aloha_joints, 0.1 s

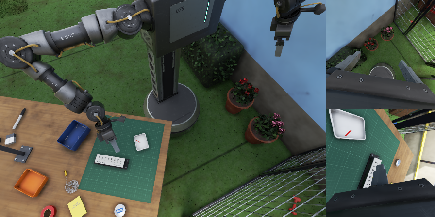R joints 48 99 -97 126 -1 -29 -6, 374 -536 109, 65 -4 -76, 76 8 65, 0. L joints 147 18 -126 134 -71 28 -137, 403 267 384, 14 39 -91, 59 -77 -24, 110. Torso joints 742. Base. Camera 651 -423 883, -41 21 -89, 50 87 -3
[2.571, 0.310, -2.194, 2.347, -1.237, 0.485, -2.390, 1.00, 0.841, 1.735, -1.689, 2.201, -0.011, -0.509, -0.097, 0.00, 0.742, 0.000, 0.000, 0.000]

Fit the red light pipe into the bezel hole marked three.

[2.579, 0.311, -2.188, 2.359, -1.235, 0.488, -2.379, 1.00, 0.838, 1.742, -1.695, 2.207, 0.003, -0.508, -0.103, 0.00, 0.742, -0.006, 0.000, 0.000]
